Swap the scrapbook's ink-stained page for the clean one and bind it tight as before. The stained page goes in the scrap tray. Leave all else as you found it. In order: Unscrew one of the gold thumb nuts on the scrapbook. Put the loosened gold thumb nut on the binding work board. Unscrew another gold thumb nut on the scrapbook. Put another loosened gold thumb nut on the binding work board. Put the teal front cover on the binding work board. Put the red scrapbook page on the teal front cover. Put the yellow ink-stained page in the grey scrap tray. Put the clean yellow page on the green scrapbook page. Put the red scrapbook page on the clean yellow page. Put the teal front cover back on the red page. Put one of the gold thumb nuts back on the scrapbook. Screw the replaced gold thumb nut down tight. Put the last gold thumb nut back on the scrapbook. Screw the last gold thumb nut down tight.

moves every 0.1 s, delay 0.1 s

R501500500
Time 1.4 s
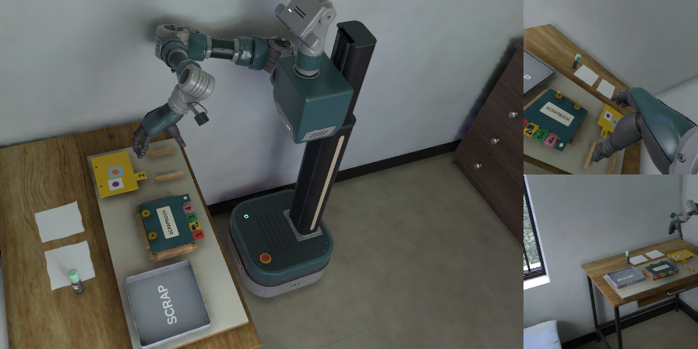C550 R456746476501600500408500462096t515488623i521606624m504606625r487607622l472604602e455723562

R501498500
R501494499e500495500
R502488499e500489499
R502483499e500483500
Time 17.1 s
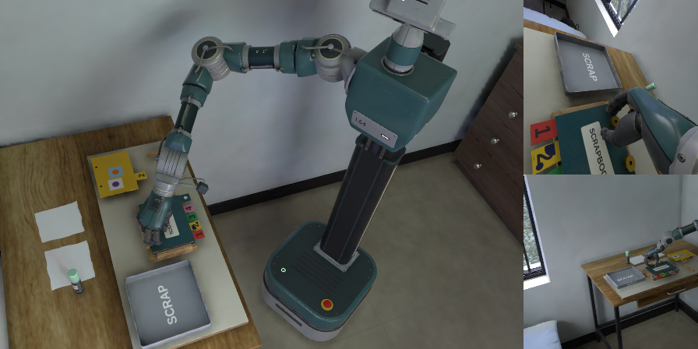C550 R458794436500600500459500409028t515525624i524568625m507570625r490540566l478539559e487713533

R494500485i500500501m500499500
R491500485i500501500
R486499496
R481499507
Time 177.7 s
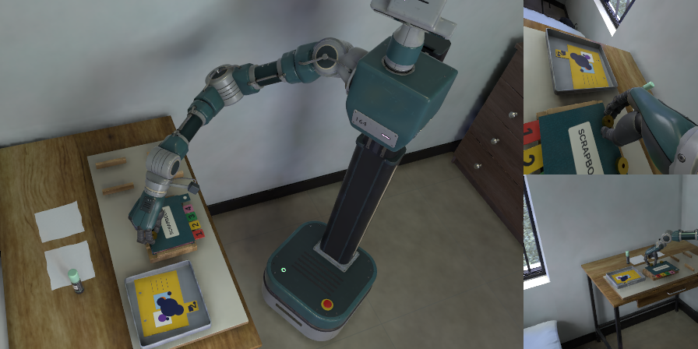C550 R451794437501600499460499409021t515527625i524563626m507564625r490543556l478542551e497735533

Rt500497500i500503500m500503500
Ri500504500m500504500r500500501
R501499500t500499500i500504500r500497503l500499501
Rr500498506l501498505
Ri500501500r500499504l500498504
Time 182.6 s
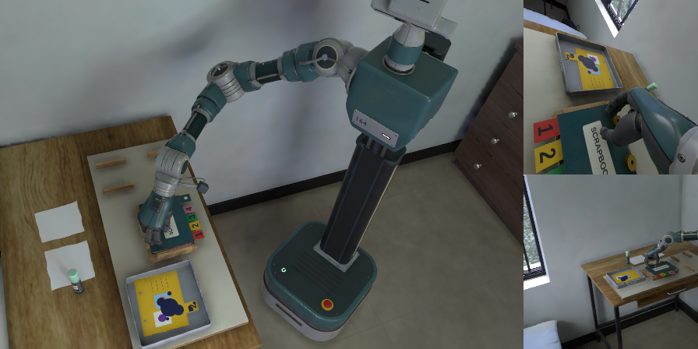C550 R455794438501600498460499408030t515526624i524568626m507573626r490540566l479539559e497734535

R476500511m499494499
R485500501i499495499
R495499487i499495499m500500499
R501499479i500499500m500501500
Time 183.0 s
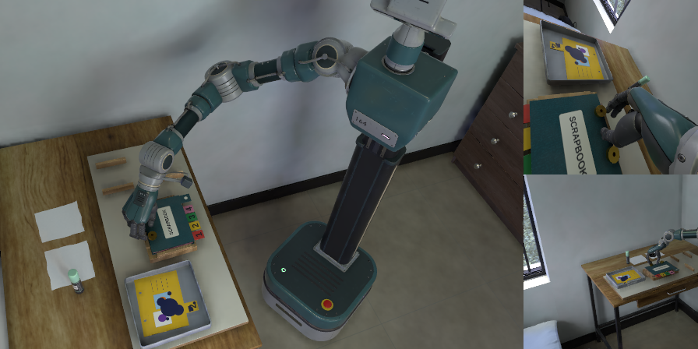C550 R446795441501600499460499409028t515525624i524568625m506568625r490540566l479539559e496734532

R507499481
R514499489e499500496
R519499493
R521499490t505502500
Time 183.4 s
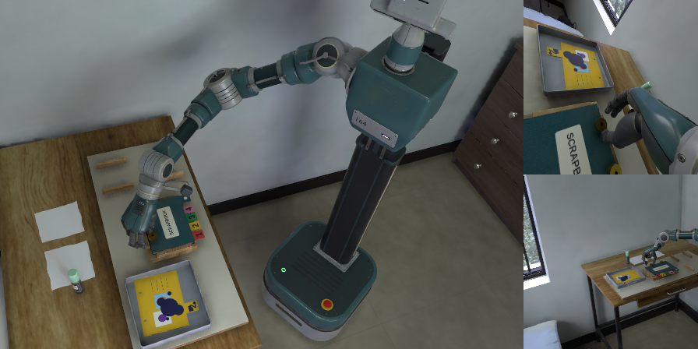C550 R448794434501600499460500409030t510523624i524568626m506569625r490540566l479539559e496735530

R523499492t508504500
R523499500t509508499
R516499508t504507499
Rt500501500
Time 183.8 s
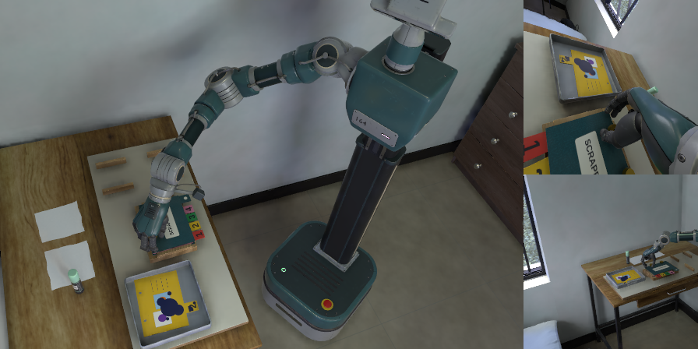C550 R457794433501600499460500408028t517525624i524568626m506569625r490540566l479539559e497735532

R502499503t498499500
hold
hold
R504499505
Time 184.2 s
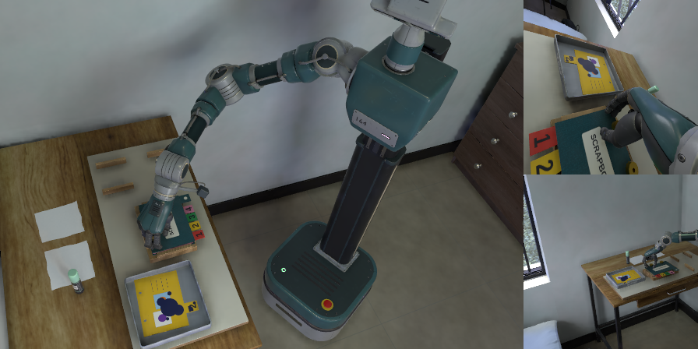C550 R457794434501600499460499409028t516525624i524568626m506569625r490540566l479539559e497735533

R504499511
R492499513
R479499512
R472499513
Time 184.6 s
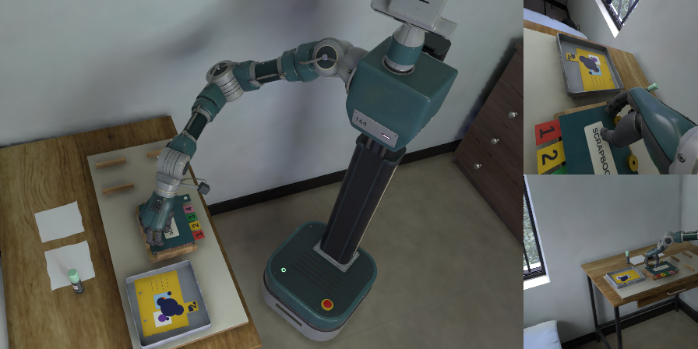C550 R457794438501600499460499408029t515525624i524568626m507570626r490540566l479539559e497734536

R472499515m499494499
R480499506m500495499
R490500494i499494499m500499500
R499499482
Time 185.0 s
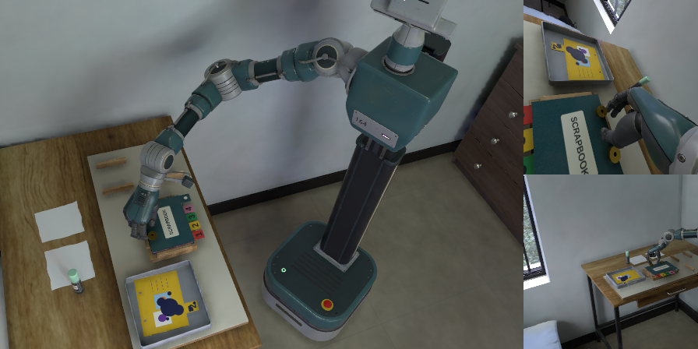C550 R446794442501600499460499409029t515525624i524569626m506568625r490540566l479539559e496732535

R504500479i500500499
R510499485i500501500
R517499492
R521499492
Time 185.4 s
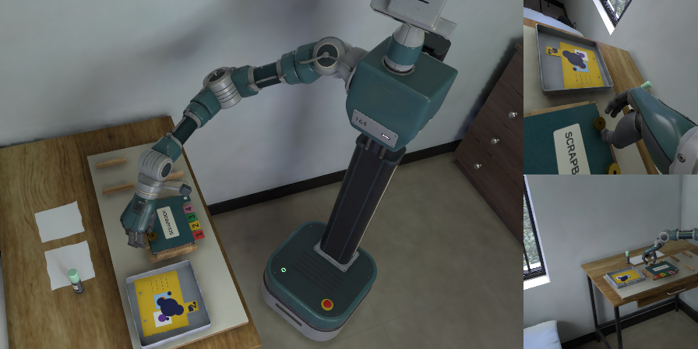C550 R447794435501600499460500409030t513524624i524568625m506568625r490540566l479539559e496734529

R522499490500500500500t506503501
R522499496t508507500
R521499505t508510500
R514499513t502505499
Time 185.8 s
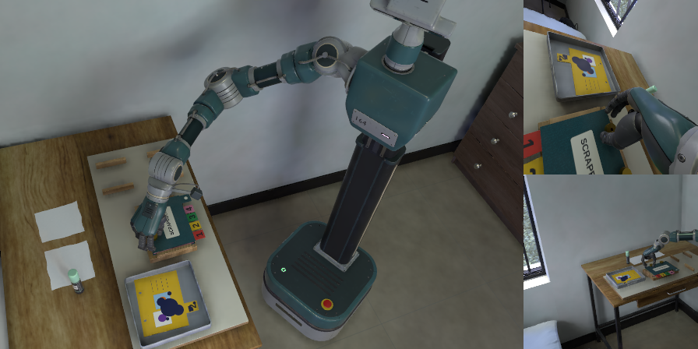C550 R455794432501600499460500408031t515522625i524569625m506568625r490540566l479539559e497736530

R507499515t499500500
R493500513
R480500511
R472499513t499499500
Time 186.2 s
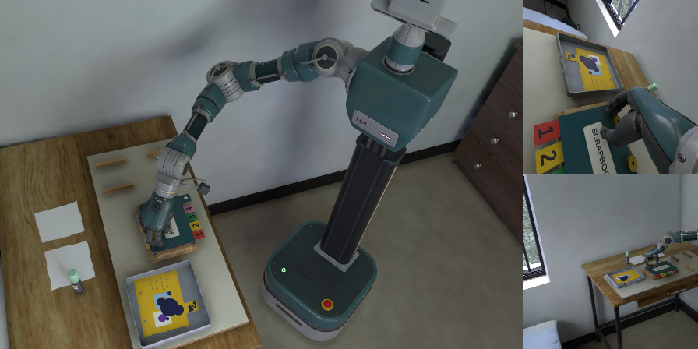C550 R457794437501600499460500408028t516526624i524569625m507570626r490540566l479539559e497734536

R472500515
R481500506m499496499
R491500494i499494499m500499500
R499499482
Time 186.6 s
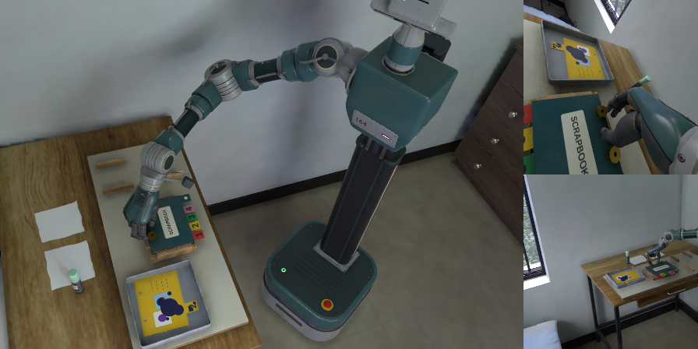C550 R446795441501600499459500409028t515525624i524569626m506568625r490540566l479539559e496733533

R503499479i500499500
R510499485
R517499492i500501500
R521499492
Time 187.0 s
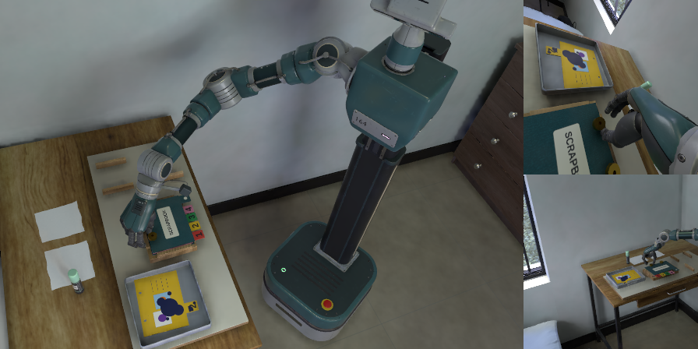C550 R447795434501600500460500409029t511524624i524568625m506568626r490540566l479539559e496735529

R522499490t506502500
R523499496t509506500e501500506
R521499505t509510499e501497514
R514499513t503505499e501495518
